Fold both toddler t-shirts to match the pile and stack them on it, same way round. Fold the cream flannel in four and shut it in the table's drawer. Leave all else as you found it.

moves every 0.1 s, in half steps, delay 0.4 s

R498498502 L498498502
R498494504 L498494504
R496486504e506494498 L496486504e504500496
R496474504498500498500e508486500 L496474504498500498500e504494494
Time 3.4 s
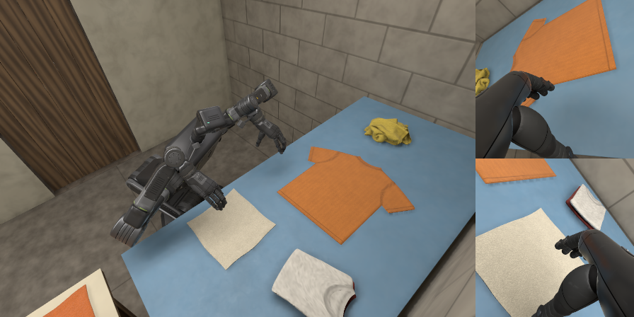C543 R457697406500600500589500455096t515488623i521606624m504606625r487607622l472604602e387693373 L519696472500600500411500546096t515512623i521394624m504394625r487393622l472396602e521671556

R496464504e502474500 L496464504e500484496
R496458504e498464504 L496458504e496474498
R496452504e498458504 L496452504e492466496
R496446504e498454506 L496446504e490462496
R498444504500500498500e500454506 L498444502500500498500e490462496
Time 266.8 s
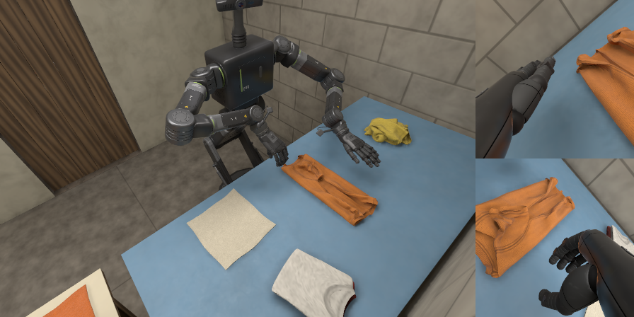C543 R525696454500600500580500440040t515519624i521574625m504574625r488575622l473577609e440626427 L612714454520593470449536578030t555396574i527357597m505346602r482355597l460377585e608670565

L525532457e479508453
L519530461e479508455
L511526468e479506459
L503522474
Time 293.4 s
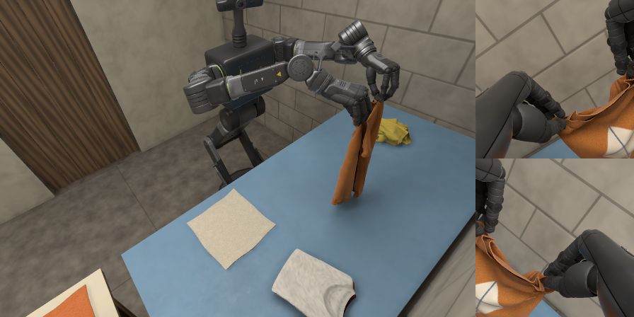C543 R578612406542590489576458451000t515538626i521550625m504551625r488547622l473549610e463600432 L601612429511590458450542576000t515462625i521448626m504448625r487453622l472451609e607618533

hold
hold
hold
R498496504 L500498506
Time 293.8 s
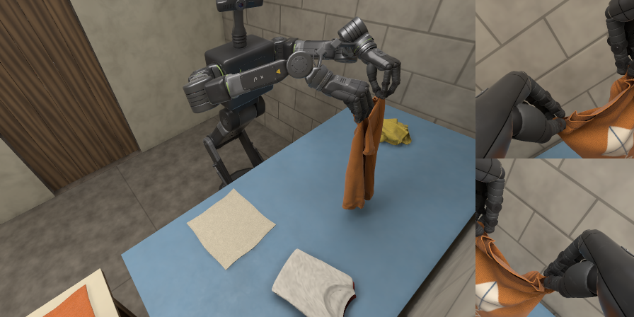C543 R578610406542590489576458451000t515538626i521550625m504551625r488547622l473549610e464600432 L601611429512590458450542575000t515462625i521448626m504448625r487453622l472451609e607618533

hold
hold
hold
hold
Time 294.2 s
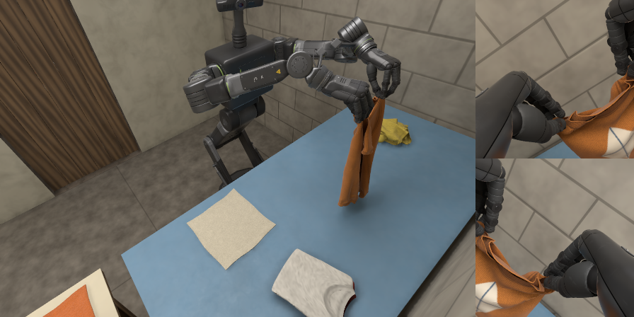C543 R578611406542590489576458451000t514538626i521550625m504551625r488547622l473549610e463600432 L601611429512590457450542575000t515462625i521448626m504448625r487453622l472451609e607618533

hold
hold
hold
hold
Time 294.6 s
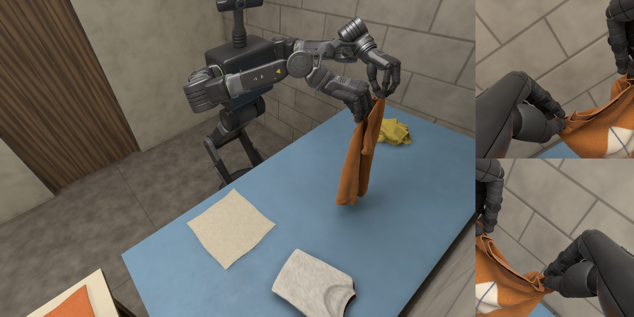C543 R578610406542590489576458451000t514538626i521550625m504551625r488547622l473549610e463600432 L601611429512590457450542575000t515462625i521448626m504448625r487453622l472451609e607618533

hold
hold
hold
hold
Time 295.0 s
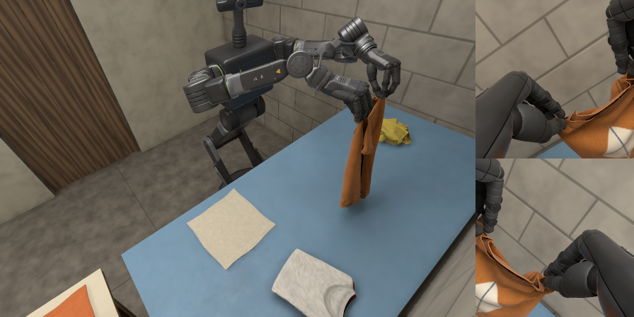C543 R578610406542590489576458451000t514539626i521550625m504551625r488547622l473549610e463600432 L601611429512590458450542575000t515462625i521448626m504448625r487453622l472451609e607618533

hold
hold
hold
hold
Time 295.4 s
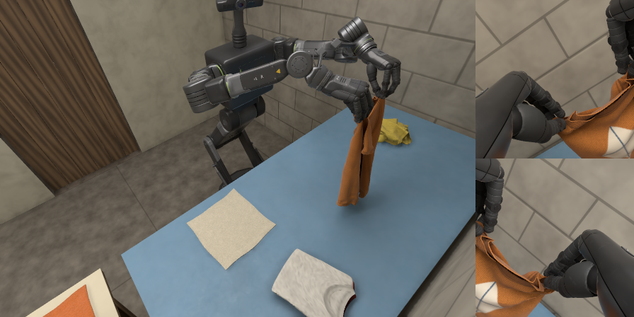C543 R578610406542590489576458451000t514539626i521550625m504551625r488547622l473549610e463600432 L601611429512590458450542575000t515462625i521448626m504448625r487453622l472451609e607618533

B503496500
B507488501
B512479502
B517471502
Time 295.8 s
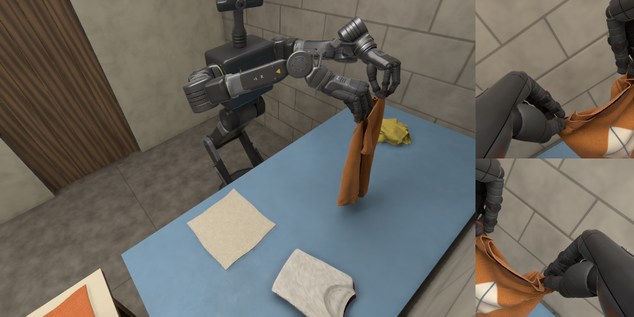C543 R578610406542590489576458451000t514539626i521550625m504551625r488547622l473549610e463600432 L601611429512590457450542575000t515462625i521448626m504448625r487453622l472451609e607618533

B522463502
B527456503
B530451504
B532447504
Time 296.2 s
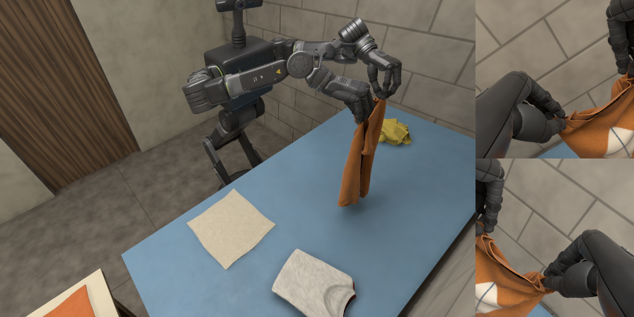C543 R576610399542590489577458451000t514539626i521550625m504551625r488547622l473549610e461600423 L599611422511590457449542575000t515462625i521448626m504448625r487453622l472451609e603618524

L498496504 B534444504
R496496504 B535442504
B535442504
B535442505
